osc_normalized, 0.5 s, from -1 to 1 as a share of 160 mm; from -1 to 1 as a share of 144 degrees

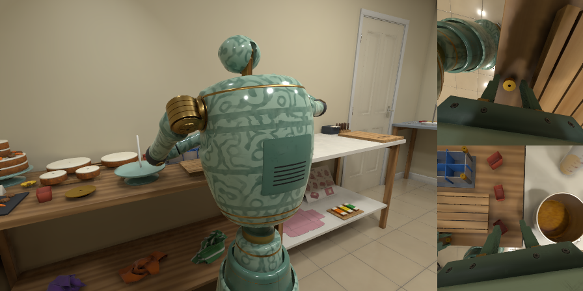R 409 -294 1110, 40 2 -91, 25 -96 9, 40. L 309 32 862, -1 0 -100, 100 0 -1, 43. Base. Camera -572 416 1222, 89 -40 -22, -42 -91 -3

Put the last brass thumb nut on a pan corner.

[0.000, 0.000, 0.000, 0.000, 0.000, 0.000, 0.26, 0.003, 0.000, 0.001, 0.000, 0.000, 0.000, 1.00, 0.000, 0.000, 0.000]
